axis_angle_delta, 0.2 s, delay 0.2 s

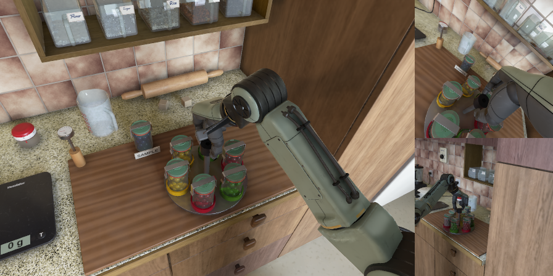R 559 90 158, 0 -1 -100, 100 -5 0, 25, tips 20 26 149, 20 87 150, 8 53 86, -13 49 77. Base. Camera 185 336 654, 58 -38 -73, -51 -86 4

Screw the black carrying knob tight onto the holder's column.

position: 0.0 -0.2 0.0; rotation: 0.01 0.01 1.00 32.0; gripper: 2.5; thumb: 0.0 0.0 0.0; index: 0.0 0.0 0.0; middle: -0.1 0.0 0.3; ring: 0.0 -0.1 0.1
base: 0.0 0.0 0.0
